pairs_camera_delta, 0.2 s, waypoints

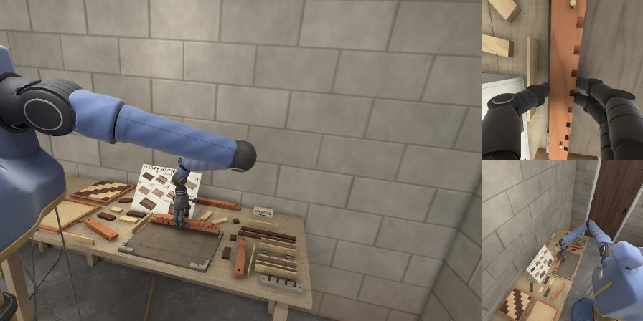R -323 338 1249, -2 92 39, -22 38 -90, 34, tips 0 -28 176, 15 28 178, -15 28 178. Base. Camera 790, 9 -95 -29

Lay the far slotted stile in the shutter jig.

position x=+0 y=-1 z=+0 grip=-15 thumb thumb_x=+0 thumb_y=+22 thumb_z=-8 index index_x=+0 index_y=-19 index_z=-7 middle middle_x=+0 middle_y=-19 middle_z=-7 | base forward=+0 left=+0 turn_left=+0.0
